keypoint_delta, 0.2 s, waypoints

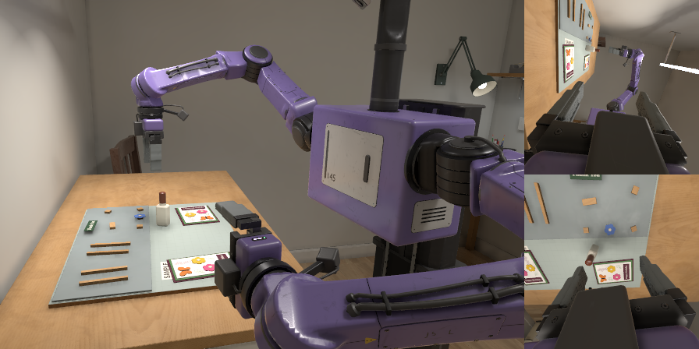R -296 252 1075, 0 100 0, -43 0 90, 94. L -42 238 531, -43 0 90, 0 -100 0, 94. Base. Camera 1268, 1 25 97, 100 -4 0

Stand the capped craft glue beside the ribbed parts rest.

done
